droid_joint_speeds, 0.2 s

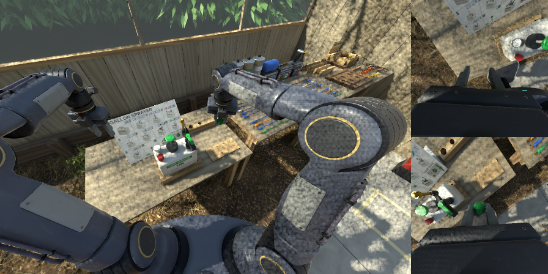R joints -40 29 -16 80 -17 71 34, 515 -59 382, 21 -2 -98, -9 -100 0, 27. L joints 19 13 4 78 -21 83 -14, 440 421 376, 0 0 -100, 0 -100 0, 45. Torso joints 506. Base. Head 0 49. Camera 57 9 798, 65 0 -76, 0 -100 1

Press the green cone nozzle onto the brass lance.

[-0.01, -0.04, 0.00, 0.04, -0.01, -0.01, 0.01, 1.00, -0.01, -0.04, 0.00, 0.04, 0.00, 0.00, 0.01, 0.59, 0.000, 0.135, -0.166, 0.61, 0.00, 0.00]
